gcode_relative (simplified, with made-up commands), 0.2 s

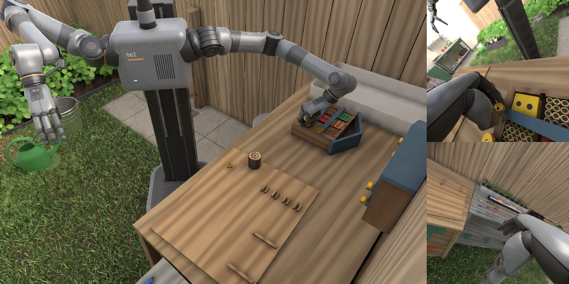R 451 -260 354, 0 1 -100, 94 34 1, 96, tips 17 -13 122, 29 106 123, 6 107 125, -18 107 121. L 205 626 100, 0 -1 -100, -7 100 -1, 15, tips 18 -30 124, 25 -61 124, 6 -63 124, -13 -42 57. Base. Camera 1196 233 946, -73 -1 -68, 3 100 -5

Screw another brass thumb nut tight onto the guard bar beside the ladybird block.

T2 G91 G1 X-0.3 Y0.0 Z0.0 A0.0 B-0.1 C0.5 S1.8
T2 M100 (thumb) -0.9 19.1 7.0
T2 M100 (index) 1.0 -8.5 3.0
T2 M100 (middle) 0.0 -9.5 4.1
T2 M100 (ring) -0.2 -0.9 -1.2
